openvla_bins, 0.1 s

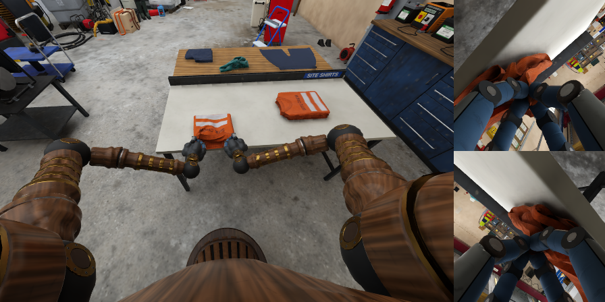R 39 -77 959, -10 -52 85, -99 9 -6, 0, tips 0 -8 179, 13 -1 175, -2 11 180, -12 2 179. L -195 -57 945, -10 -51 85, -99 9 -6, 5, tips 0 11 179, 13 -1 179, 0 -13 180, -13 -2 180. Base. Head -5 55. Camera 807, 0 -57 -82

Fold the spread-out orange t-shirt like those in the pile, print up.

128 128 128 128 128 128 0 128 128 128 128 128 128 128 128 128 128 128 128 128 128 128 128 128 128 0 128 128 128 128 128 128 128 128 128 128 128 128 128 128 128 128 128
